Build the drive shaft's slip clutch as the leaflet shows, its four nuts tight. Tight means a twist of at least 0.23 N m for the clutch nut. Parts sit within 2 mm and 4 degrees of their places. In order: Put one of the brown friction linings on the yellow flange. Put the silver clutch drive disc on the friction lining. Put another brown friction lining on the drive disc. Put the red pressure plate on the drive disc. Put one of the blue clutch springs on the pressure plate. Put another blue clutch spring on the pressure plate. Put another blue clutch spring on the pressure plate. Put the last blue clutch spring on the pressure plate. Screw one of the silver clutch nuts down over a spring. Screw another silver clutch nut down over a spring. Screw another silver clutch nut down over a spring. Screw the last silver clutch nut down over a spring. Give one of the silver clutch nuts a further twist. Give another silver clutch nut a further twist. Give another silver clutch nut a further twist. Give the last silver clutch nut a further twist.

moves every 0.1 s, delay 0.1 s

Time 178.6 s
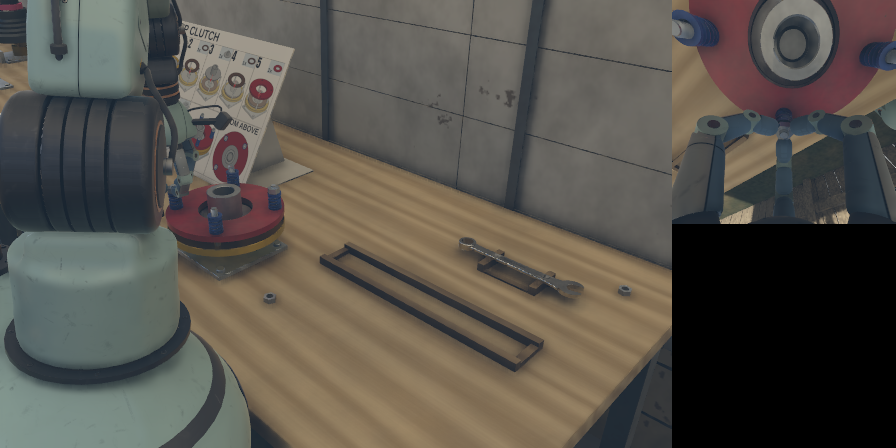C529 R438608478501600500457500410015t500485633i514508632m487508633e449475429

Rt500503497i495497496m505497496
Rt500507496i492495493m509495493
Rt500505497i493496495m507496495
hold
Rt500504498
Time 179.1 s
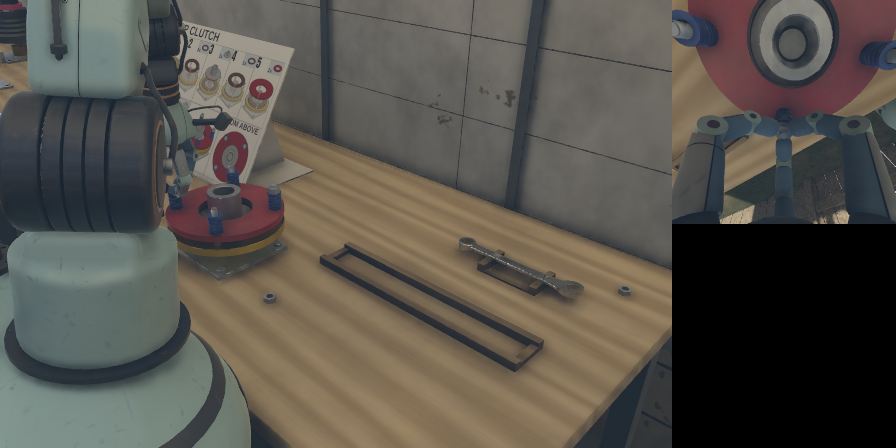C529 R438608478501600500456500410013t500485632i513507632m488507632e449475429

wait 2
R500500500500522500500t500507496i490494493m510494493
R500500500500543500500t500510494i487492490m514492489
R500500500500550500500t500510493i485492489m514491488
R500500500500551500500t500512492i483491487m516490486
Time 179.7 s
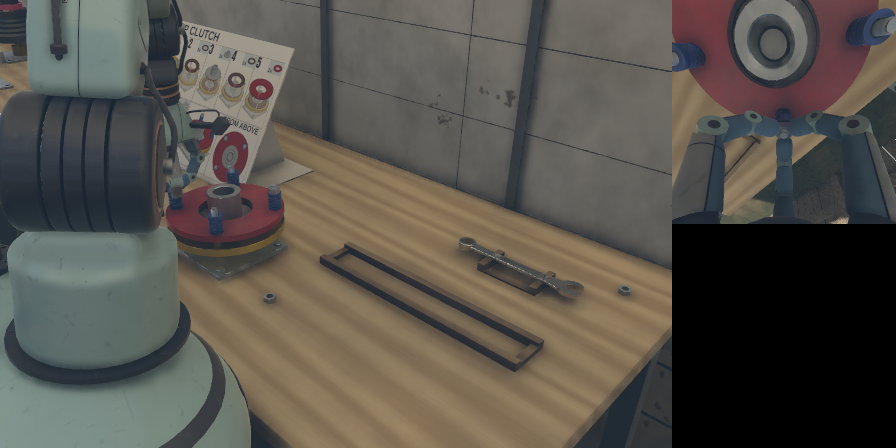C529 R438608478501600500430500428012t500486632i513506631m488507632e449475429

R500500500500551500500t500513491i482490485m518489484
R500500500500552500500t500514490i481490483m519488483
R500500500500552500500
R500500500500551500500
